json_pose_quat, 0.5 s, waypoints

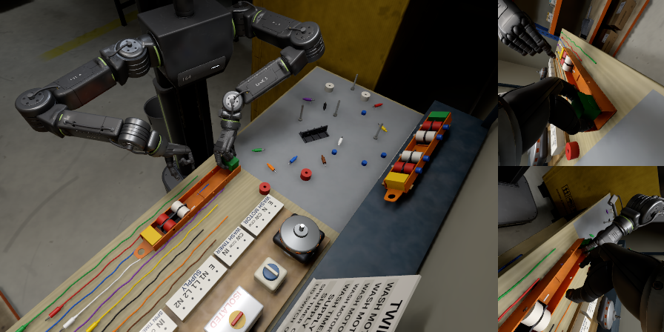R 430 -246 970, 49 0 -87, -25 96 -14, 30, tips 13 10 105, 12 68 105, 5 36 62, -9 34 56, -18 33 50. L 433 -92 905, 40 9 -91, -26 96 -2, 28, tips 12 -17 104, 20 -58 105, 5 -58 105, -9 -36 47, -18 -35 43. Base. Camera 1012 -421 1748, -50 35 -79, 57 82 1
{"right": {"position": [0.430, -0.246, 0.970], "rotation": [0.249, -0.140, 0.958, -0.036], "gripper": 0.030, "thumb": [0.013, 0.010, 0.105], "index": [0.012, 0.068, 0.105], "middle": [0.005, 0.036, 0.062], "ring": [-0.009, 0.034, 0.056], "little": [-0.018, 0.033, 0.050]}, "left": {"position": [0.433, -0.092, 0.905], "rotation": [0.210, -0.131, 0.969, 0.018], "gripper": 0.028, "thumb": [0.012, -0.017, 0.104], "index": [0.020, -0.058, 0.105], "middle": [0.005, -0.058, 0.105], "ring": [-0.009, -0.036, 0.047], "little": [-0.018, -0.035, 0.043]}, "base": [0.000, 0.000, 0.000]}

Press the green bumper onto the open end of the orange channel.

{"right": {"rotation": [0.251, -0.140, 0.957, -0.037], "gripper": 0.031, "thumb": [0.013, 0.008, 0.105], "index": [0.012, 0.069, 0.105], "middle": [0.005, 0.036, 0.061], "little": [-0.017, 0.033, 0.050]}, "left": {"position": [0.432, -0.091, 0.900], "rotation": [0.209, -0.130, 0.969, 0.024], "gripper": 0.013, "thumb": [0.015, -0.046, 0.095], "index": [0.019, -0.044, 0.101], "middle": [0.005, -0.044, 0.099]}, "base": [0.000, 0.001, 0.000]}
